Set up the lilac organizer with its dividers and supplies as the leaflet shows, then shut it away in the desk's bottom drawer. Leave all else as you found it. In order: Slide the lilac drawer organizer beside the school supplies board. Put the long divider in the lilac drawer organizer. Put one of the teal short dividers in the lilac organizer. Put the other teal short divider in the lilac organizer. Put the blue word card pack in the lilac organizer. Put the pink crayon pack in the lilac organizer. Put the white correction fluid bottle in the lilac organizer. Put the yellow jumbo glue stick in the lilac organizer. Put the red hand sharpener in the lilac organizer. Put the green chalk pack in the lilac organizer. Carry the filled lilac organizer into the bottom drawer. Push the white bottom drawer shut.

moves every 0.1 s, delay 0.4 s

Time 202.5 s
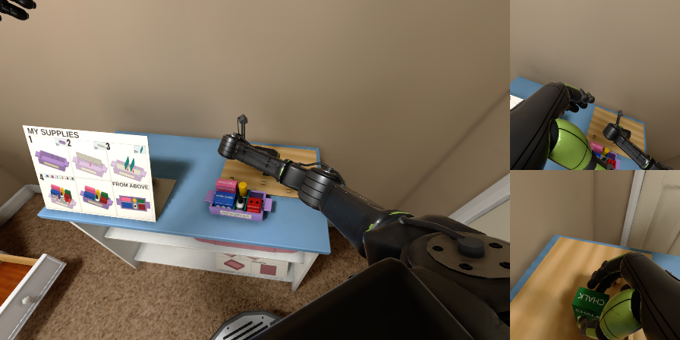C548 R508646393509582557599501484038t515520625i524573626m506572626r490540566l478539560e537601323 L434512316575562522537488408096t515512623i521394624m504394625r487393622l472396602e377540247 E475548

Rt499500500
Rt500509498i499496499m500495498r500500499l500500499
Rt501516495i499493497m500491496r500500497l501500497
Rt502522494i499491497m500489496
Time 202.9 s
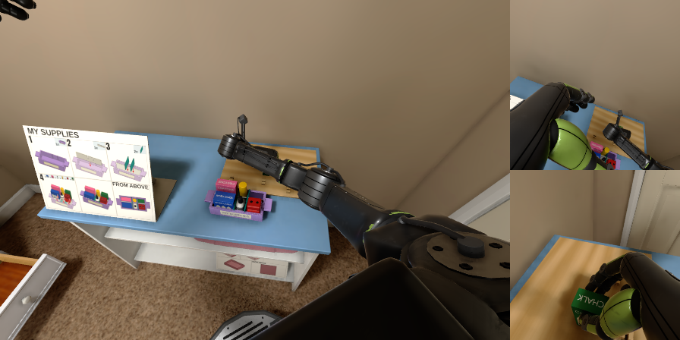C548 R508646393509582557599501484026t515524625i524565626m506565626r490540566l478539560e537601323 L434512316575562522537488408096t515512623i521394624m504394625r487393622l472396602e377540248 E475548

Ri499491497r500500497
R501494499r500500497l501500497
R501485499e503493505
R500475495500495500500r500500497
